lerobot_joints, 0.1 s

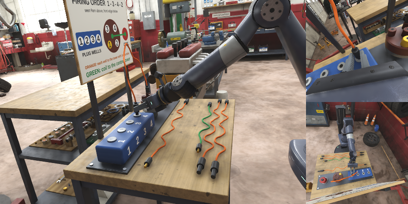R joints 4 42 84 -123 16 133, 726 -99 908, 85 -29 -44, -35 -94 -5, 21. Torso joints 377. Camera 488 740 1221, 20 -93 -32, -98 -17 -10
{"j1.pos": 4.2, "j2.pos": 41.7, "j3.pos": 83.6, "j4.pos": -122.9, "j5.pos": 15.9, "j6.pos": 133.5, "grip.pos": 19, "t1.pos": 377.5}

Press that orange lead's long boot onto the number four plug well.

{"j1.pos": 4.2, "j2.pos": 43.2, "j3.pos": 83.6, "j4.pos": -125.2, "j5.pos": 15.9, "j6.pos": 136.2, "grip.pos": 0, "t1.pos": 377.2}
